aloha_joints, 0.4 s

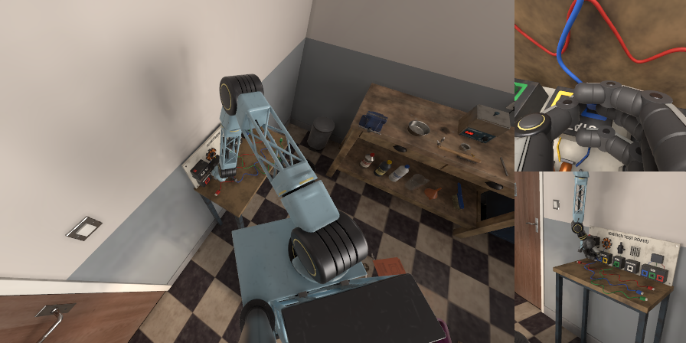R joints -13 73 12 106 11 -34 -132, 700 289 66, 52 22 -83, -65 74 -20, 11, tips 0 -30 180, 30 -18 147, 0 4 170, -30 -18 150. Torso joints 853. Base. Head -13 58. Camera 7 188 1139, 51 -12 -85, -22 -98 0
[-0.232, 1.279, 0.215, 1.852, 0.189, -0.590, -2.310, 0.07, 0.000, -0.030, 0.180, 0.030, -0.018, 0.147, 0.000, 0.004, 0.170, -0.030, -0.018, 0.150, 0.853, 0.000, 0.000, 0.000, -0.222, 1.021]

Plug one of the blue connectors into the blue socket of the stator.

[-0.227, 1.281, 0.214, 1.845, 0.181, -0.585, -2.308, 0.00, 0.000, -0.014, 0.175, 0.030, -0.017, 0.147, 0.000, -0.012, 0.161, -0.030, -0.018, 0.150, 0.853, 0.000, 0.000, 0.000, -0.222, 1.021]
